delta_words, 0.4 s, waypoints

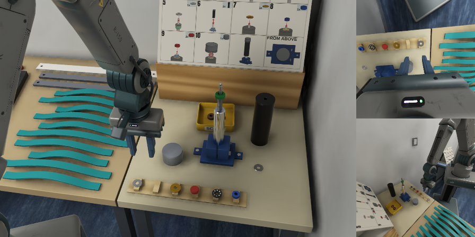R -116 639 581, 0 100 0, -98 0 18, 34. Base. Camera 762, -3 68 73, 100 5 0

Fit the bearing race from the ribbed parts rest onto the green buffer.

R left 25 down 92 near 12 tipaway 0 B500500500
